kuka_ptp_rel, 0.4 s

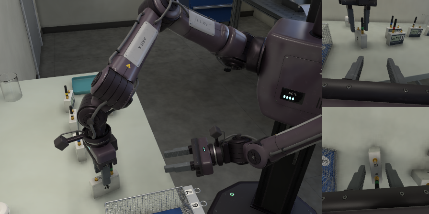R joints -48 142 23 77 -61 39 -32, 553 -417 68, -1 -1 -100, -48 -88 1, 42. L joints 107 -17 -136 100 24 -49 -63, 407 -294 53, 49 -85 -21, -87 -50 0, 49. Torso joints 566. Camera 1002 8 692, -73 -40 -56, -49 87 1

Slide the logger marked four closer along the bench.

R: PTP_REL {A1 -2.29, A2 -0.53, A3 0.25, A4 0.08, A5 2.07, A6 -1.30, A7 1.05}
R: GRIP(2.0)
L: PTP_REL {A1 0.02, A2 0.01, A3 -0.03, A4 0.04, A5 0.06, A6 -0.01, A7 -0.01}
